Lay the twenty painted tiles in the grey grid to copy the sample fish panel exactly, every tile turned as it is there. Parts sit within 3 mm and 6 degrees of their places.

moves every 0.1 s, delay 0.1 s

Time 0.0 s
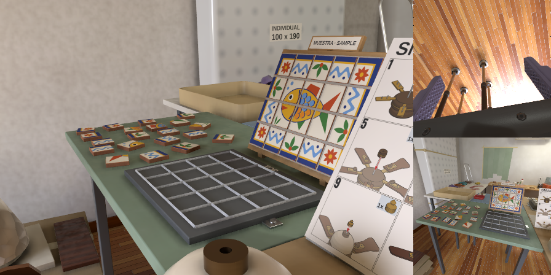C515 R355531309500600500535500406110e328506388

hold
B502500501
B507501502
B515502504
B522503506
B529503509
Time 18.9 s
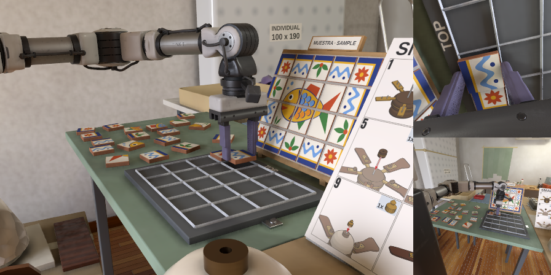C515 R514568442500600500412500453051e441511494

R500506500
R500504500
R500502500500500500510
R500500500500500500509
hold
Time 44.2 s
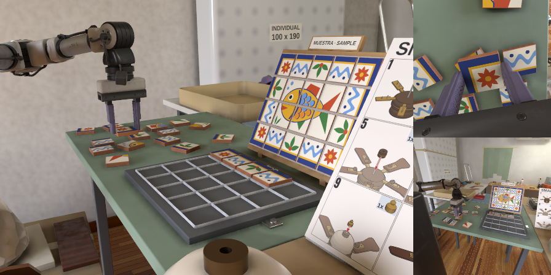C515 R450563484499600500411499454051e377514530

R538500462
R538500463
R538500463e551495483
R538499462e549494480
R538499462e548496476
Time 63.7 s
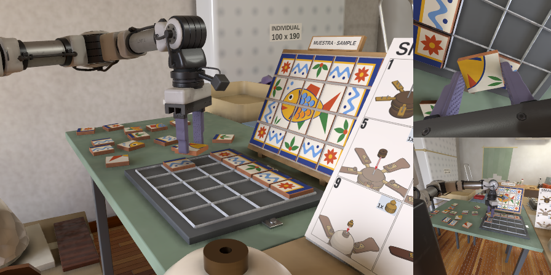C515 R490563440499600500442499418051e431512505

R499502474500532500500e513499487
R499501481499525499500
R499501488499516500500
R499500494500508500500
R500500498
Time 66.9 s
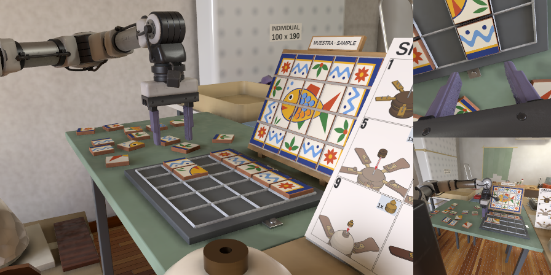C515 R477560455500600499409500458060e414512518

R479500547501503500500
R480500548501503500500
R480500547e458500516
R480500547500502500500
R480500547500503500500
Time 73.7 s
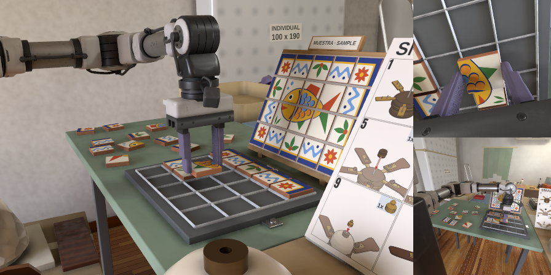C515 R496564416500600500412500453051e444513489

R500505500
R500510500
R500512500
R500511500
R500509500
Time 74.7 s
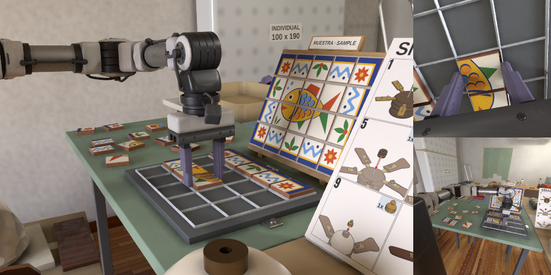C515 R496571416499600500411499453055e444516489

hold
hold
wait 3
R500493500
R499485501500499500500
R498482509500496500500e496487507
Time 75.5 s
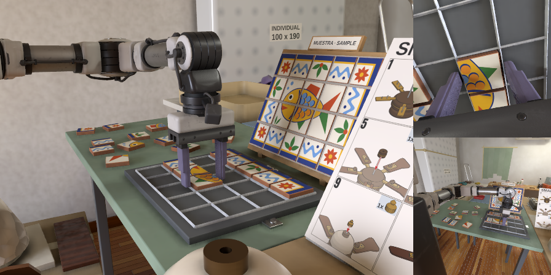C515 R496569416499600500412499453060e444515489

R498482518500493500500e491489514
R497485529500489500500
R495490538500485500500
R494494545500484500500e475497531
R493496550500484500500e472497531
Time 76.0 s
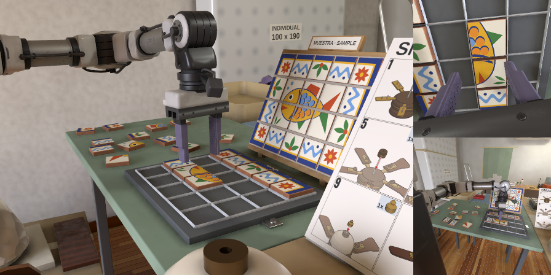C515 R494561431499600499422499437060e435512501

R493498551501485500500e471501529
R494499551501485500500e470499528
R493501551500484501500
R493500552500484501500
R493500551500484500500
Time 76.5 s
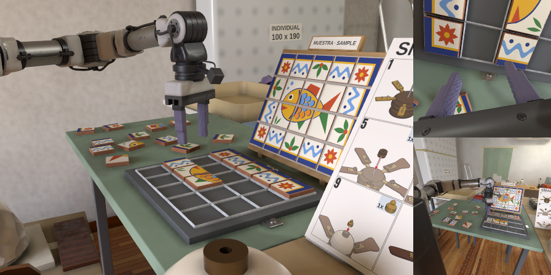C515 R489560458499600499444499417060e418512515

R494500551501484500500e469499519
R494500551501485500500e473497515
R494500551500485500500e473498514
R493501551500484500500
R493499551500484500500
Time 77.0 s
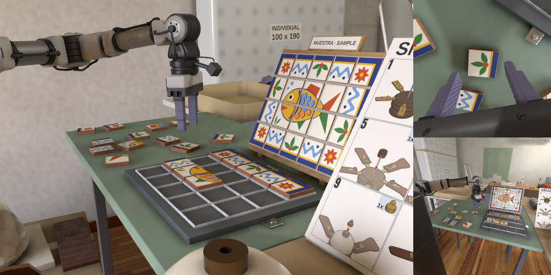C515 R485561486500600499471499404060e402513524

R493498551501485500500
R494500551501485500500e480498507
R494501551500484500500e481498506
R493501551500484500500e484497505
R493502551501484500500
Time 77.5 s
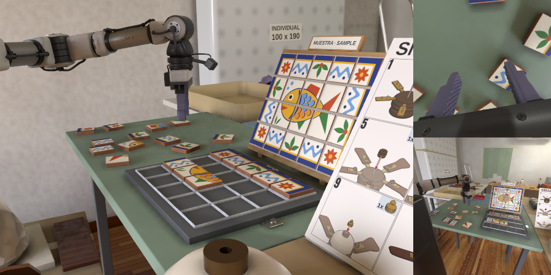C515 R480560514500600499501499400060e392512527

R494503551501484500500
R494505551500484500500
R494507550500485500500e494501501
R494508544501486500500e498498501
R495508536501486500500
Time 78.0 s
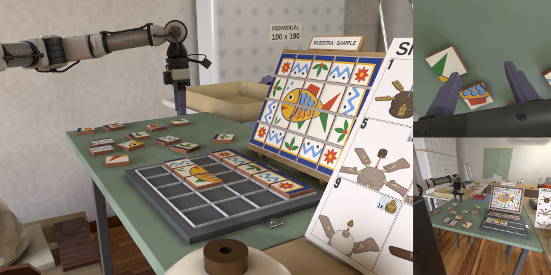C515 R476563542499600499530499405060e388513528

R497506525501489500500
R498503516501493500500
R499502507
hold
R500500500500500500500
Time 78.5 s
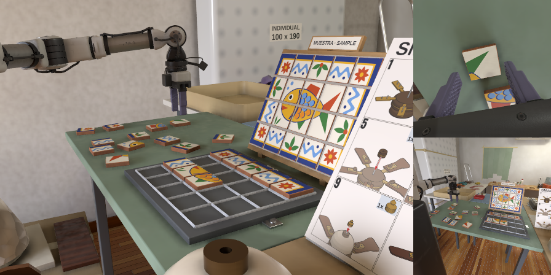C515 R474565552499600500543501410060e389513528

R500500500
R500501500
R500507500
R500513500
R500515500499500500500
R500514499
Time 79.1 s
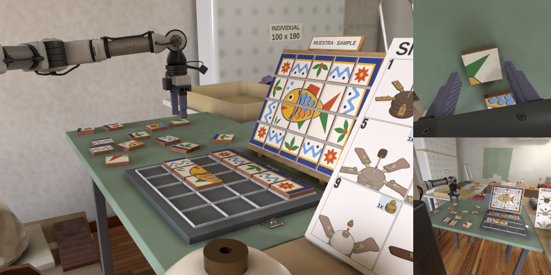C515 R474570552499600500543500410060e389516528

R501510499
R500507500
R500504500
R500502500
R500501500
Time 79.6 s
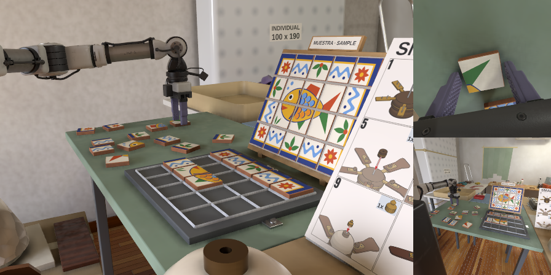C515 R474573552499600499543500410060e389518528

R500500500500500500487
hold
hold
hold
hold
hold
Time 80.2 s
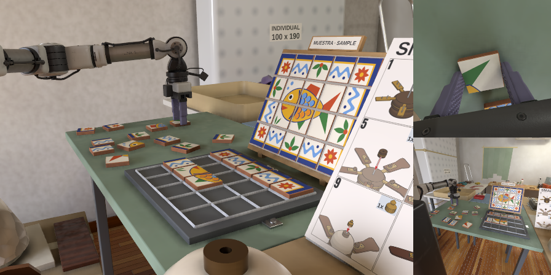C515 R474573552499600499543500410051e389518528

R500499500500500500494
R500493500
R500485499500501500500
R501481491500504500500
R503481482500507500500e499488501
R505485471500510500500
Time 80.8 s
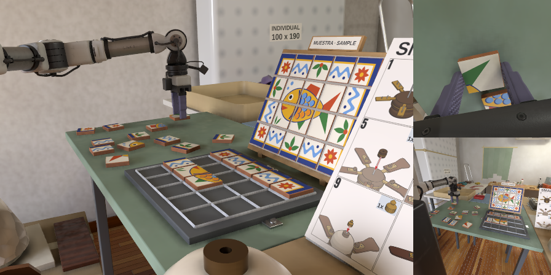C515 R475566548499600500538500408051e388514528

R506488462500513500500
R507492454500515500500
R508496450499515500500e507500498
R508499448499514500500e510498498
R508500448500514500500
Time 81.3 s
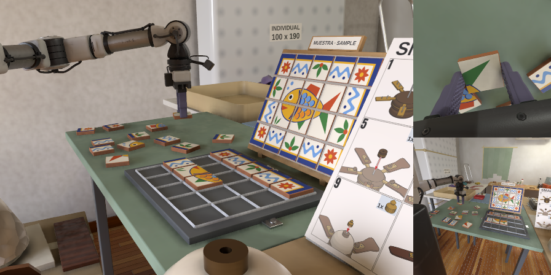C515 R480562523500600500513500401051e391513527

R508501448500515500500
R509499449499515500500
R508500449499514500500e520500493
R508500448500514500500e521498492
R509500448500515500500e524500490
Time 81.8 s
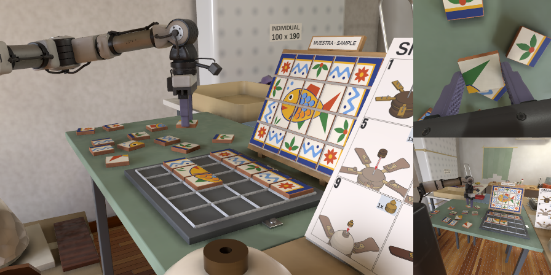C515 R485562495500600500485500401051e401513524

R509501448499515500500e527499488
R508500449499514500500
R508500449500514500500
R509499448500515500500
R508500448500515500500e529499481
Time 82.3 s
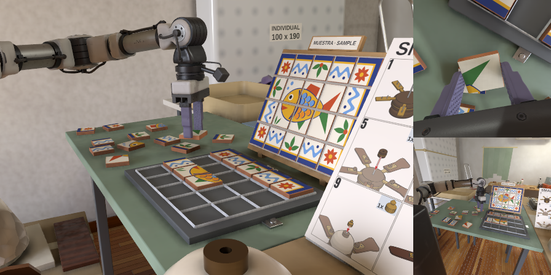C515 R491563467499600500458500409051e417514516

R508500449500514500500e530497478
R508500449499514500500e530497476
R509500449499514500500
R509500449500515499500
R509499448500515499500
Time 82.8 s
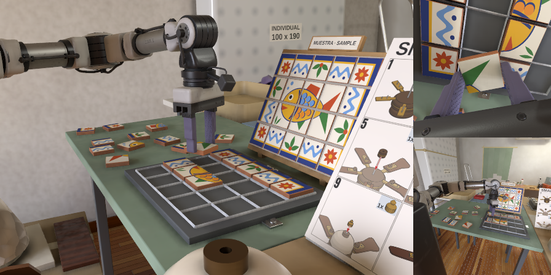C515 R496563439499600500435499424051e434513502

R508500448500514500500e528498466
R508501449500514500500e526496465
R508502450499514499500e524498464
R507503456499514499500
R506502464500513500500
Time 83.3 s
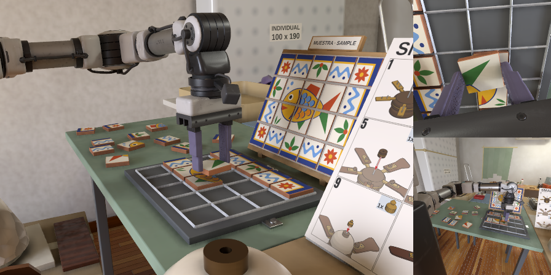C515 R501563412500600500417499444051e448512484

R504502475500510500500
R503501484500506500500
R501500492500503500500
hold
R500500500
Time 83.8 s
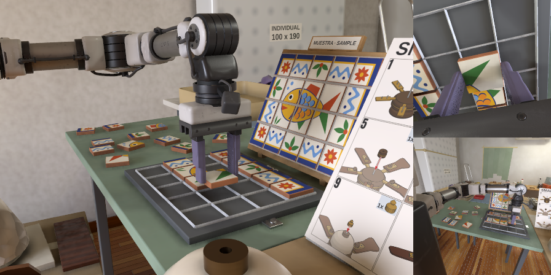C515 R502564404499600500412499453051e451513477

hold
R500501500
R500505499
R500510499
R501512500e499503501
R501511500
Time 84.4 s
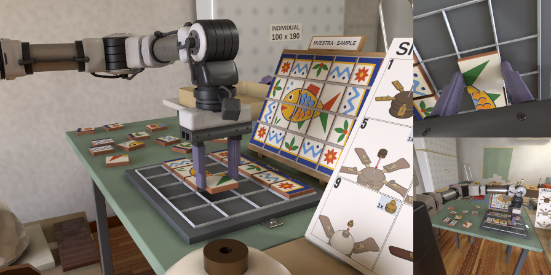C515 R503568404499600500412499453051e451514476

R500509499
R499507499
R500503500
R500501500500500500510
R500501500500500500509
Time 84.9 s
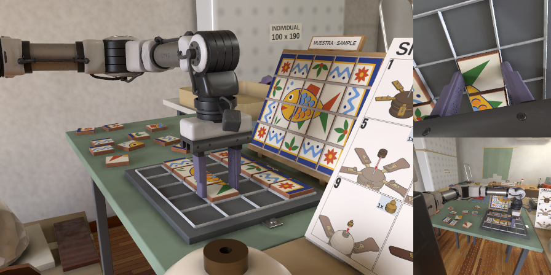C515 R503570404499600500412499453051e451515476

hold
hold
hold
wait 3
R500493500
R500485502500501500500
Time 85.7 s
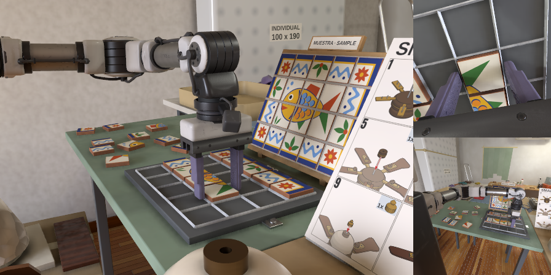C515 R503570404499600500412499453060e451515476

R498482509500505500500
R496482517500509500500
R494485529500514500500e489490524
R492489538500518500500
R491493545500519500500
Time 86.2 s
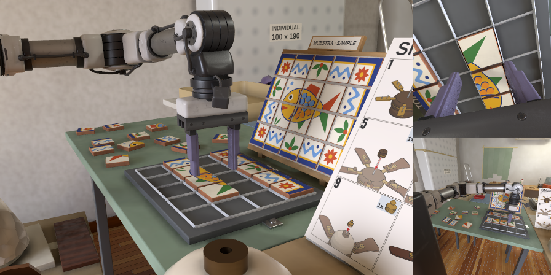C515 R500562413499600500405500469060e446511486

R490496548500520500500
R489499550500520500500e473499537
R489500551500520500500
R489500551500520500500
R489501550500520501500
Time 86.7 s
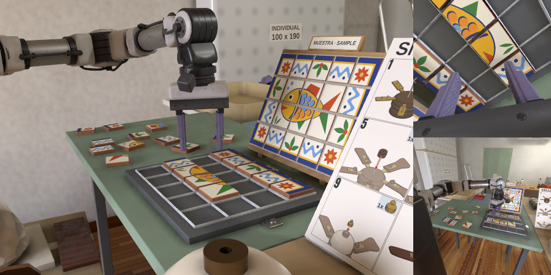C515 R494560440500600500400500506060e430512506

R489502550501519501500e470500526
R489503550501520500500e468499525
R489505550500520500500e466502524
R490508549500520500500e467505521
R491508543500519500500
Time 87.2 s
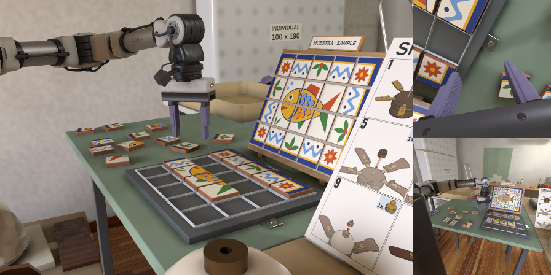C515 R487562467500600500409500542060e412513519

R493507535501517500500
R495506525501513500500
R497504516500509500500
R498502508
R499500503500501500500
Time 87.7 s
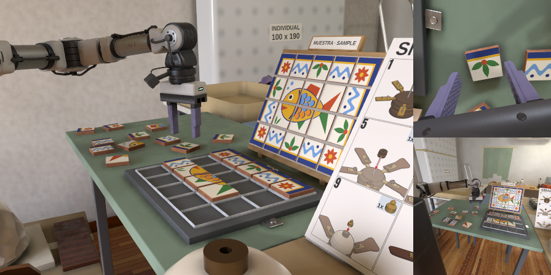C515 R484565482500600500423500563060e404516523

R500500500
hold
hold
hold
R500507500
R500513500
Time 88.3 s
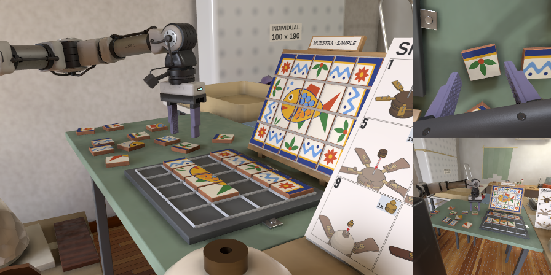C515 R483566482500600500423500563060e404516523

R500516500e499504500
R500515500500499500500
R499511500
R500508500
R500504500
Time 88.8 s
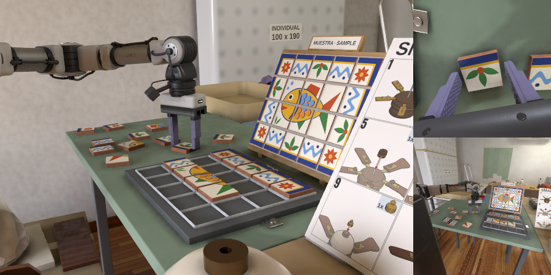C515 R483573482500600500422500563060e404519523

hold
hold
R500500500500500500487
hold
hold
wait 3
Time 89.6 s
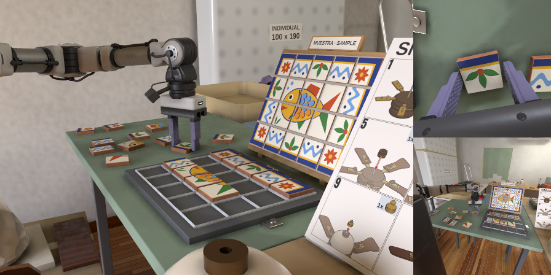C515 R483573482500600500422500563051e404519523

R500499500
R500493500500500500494
R501485498
R502481491500496500500
R504481482500492501500
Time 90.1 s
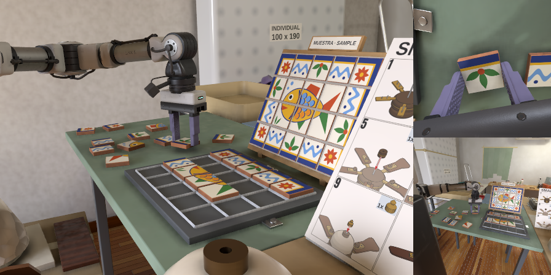C515 R484568480500600500421500561051e405517522

R507485471500488501500
R510489462500484500500e525493487
R512493455500482500500e529493483
R513495451500483500500e533496479
R513498449500483500500e534498475
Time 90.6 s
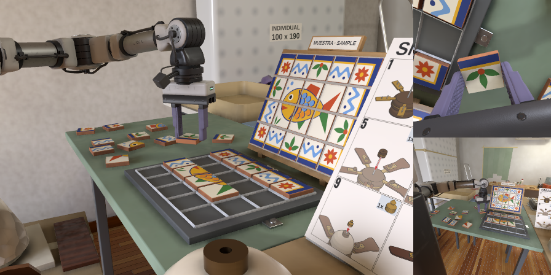C515 R490563459499600500407499536051e420513514

R513500449500483500500e533501473
R513499449500482499500e533498470
R513501449500482500500e531498469
R514499449499483500500
R513500448499483500500
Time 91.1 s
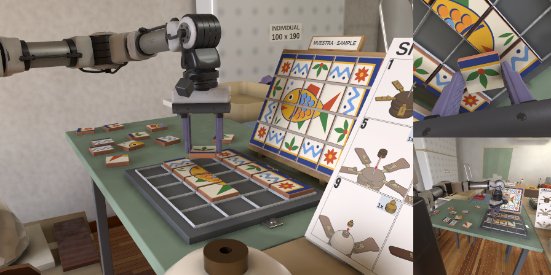C515 R498563432499600500400499504051e438513497

R513500448500483499500
R513501449500482499500e526497458
R513502449500482500500e523497457
R513502450500483500500e519498458
R511502456499484499500e516500461
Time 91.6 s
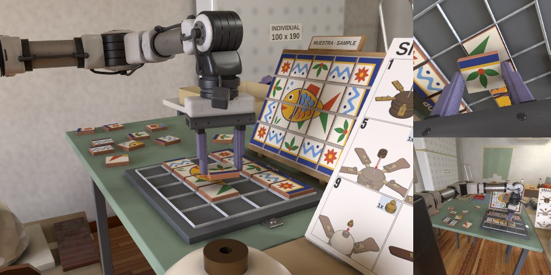C515 R506563404499600500404499471051e452512474

R509501465499485499500e511499469
R507502475500488500500
R505501484500492500500
R502501492
hold
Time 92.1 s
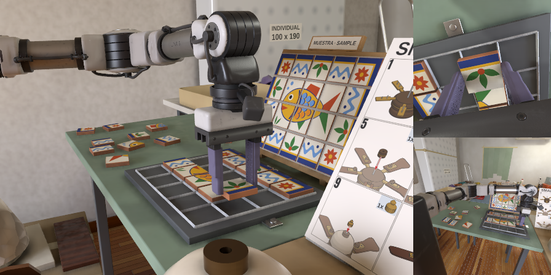C515 R509564391499600500412499453051e456512463

hold
R500505500
R500510500
R500513500501499499500
R500512500
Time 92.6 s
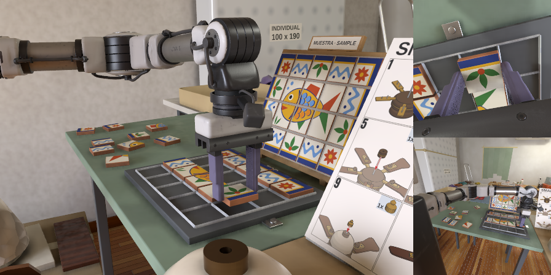C515 R509568391500600500412500453051e456514463

R500508499500500500500
R500505500
R500503500
R500503500500500500510
R500501500500500500509
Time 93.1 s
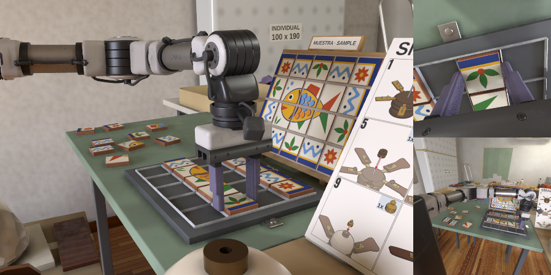C515 R509571391500600500412500453051e456516463

hold
hold
hold
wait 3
R500493500
R500485501
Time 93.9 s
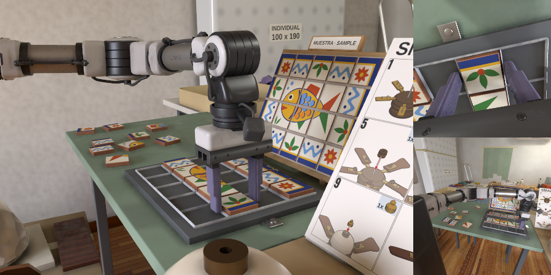C515 R509570391500600500412500453060e456515463

R500481509500502500500
R500482519500504500500e496488516
R500486531500507500500
R500490540500509500500
R501493548500509500500
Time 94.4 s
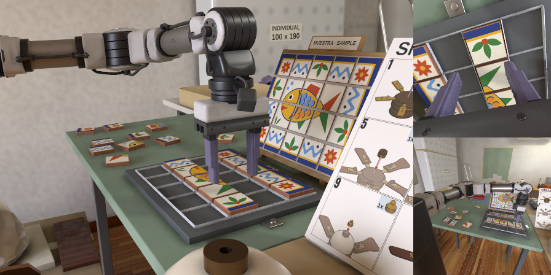C515 R509561404500600500408500462060e453511473

R501496552500509500500e484498537
R501499554500509501500e482498536
R500500555500509501500e481499534
R500500555501509500500
R501500554501510500500
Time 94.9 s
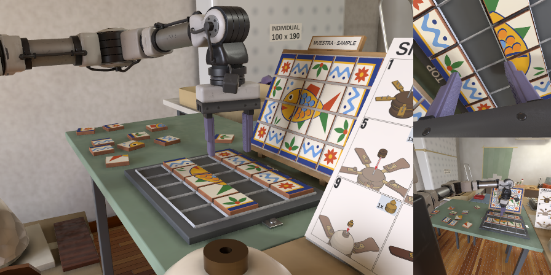C515 R508560433500600500402500478060e442511492

R501500554500510500500
R501500554500509500500e479498526
R501500554500509500500
R501500554501509500500
R500502554501509500500
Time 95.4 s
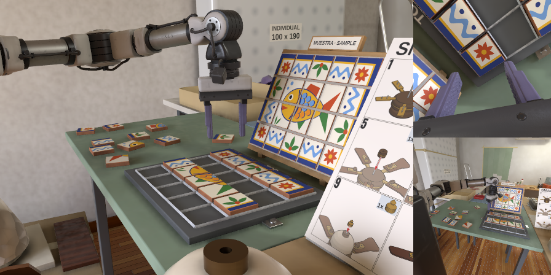C515 R508560463500600500400500496060e430511506

R500503554500509500500e482498517
R501505555500509500500
R501506553500509500500
R501508546500509500500
R501508538501508500500
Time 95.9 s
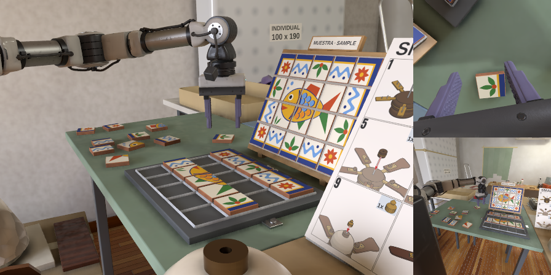C515 R508563491499600500401500513060e421513513

R500506527501506500500
R500504517500504500500
R500502508500502500500
hold
hold
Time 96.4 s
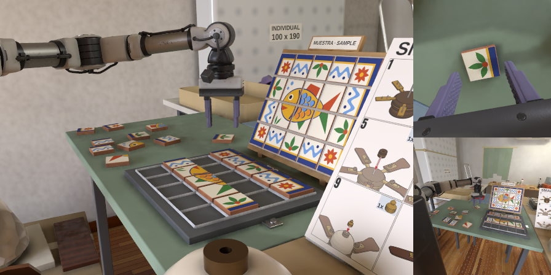C515 R507565500499600500402499520060e420514514

hold
R501507501
R501513501e500502500
R500516500
R500514500
R500511500
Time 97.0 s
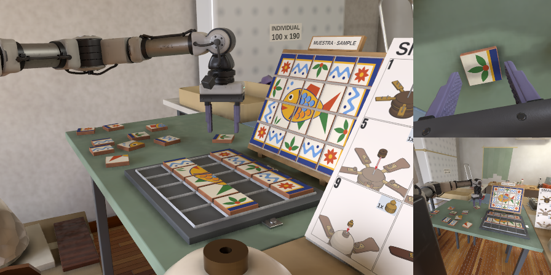C515 R508571500499600500402499520060e420516514

R500508500
R500505500
R500502500500500500487
hold
hold
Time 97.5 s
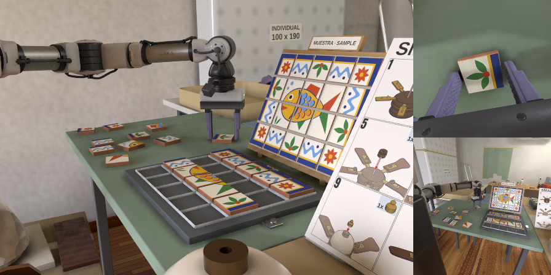C515 R508574500499600500402499520057e420517514

hold
R500499500
R500492500500500500494
R499485499500501500500
R497481492500504500500
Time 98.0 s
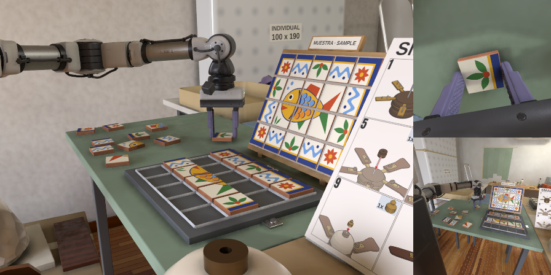C515 R507570500499600500402499521051e420516514

R496481484500509500500
R493485474500515500500
R491489466500518500500e500492500
R489493460500519500500
R488496456500520500500
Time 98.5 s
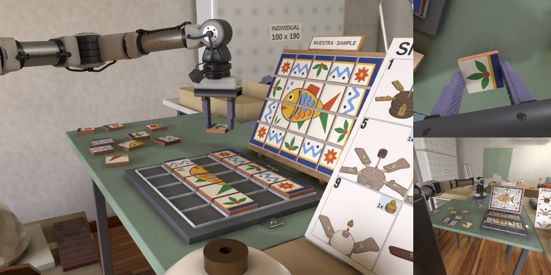C515 R504563485500600501411500546051e420512514

R488499454499520501500
R488500454499520501500
R488501454500520500500e509500493
R488502455500520500500e510499492
R489502460500519500500e512500490
